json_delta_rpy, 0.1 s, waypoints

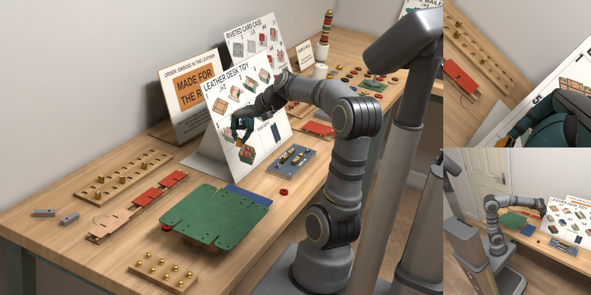R 406 -202 145, 2 1 -100, 100 -6 2, 3, tips 13 28 104, 13 50 105, 6 38 53. Base. Camera -196 1185 887, 38 -80 -46, -87 -48 12

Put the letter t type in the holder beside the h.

{"arm": {"position": {"x": -25.5, "y": -63.8, "z": -17.1}, "rotation": {"roll": -0.7, "pitch": 0.2, "yaw": 0.9}, "grip": 0.00, "thumb": {"thumb_x": 0.9, "thumb_y": 9.5, "thumb_z": -3.2}, "index": {"index_x": 2.0, "index_y": -10.8, "index_z": -4.2}, "middle": {"middle_x": 0.0, "middle_y": -0.5, "middle_z": 0.6}}, "base": {"forward": 0.2, "left": 0.9, "turn_left": 0.0}}
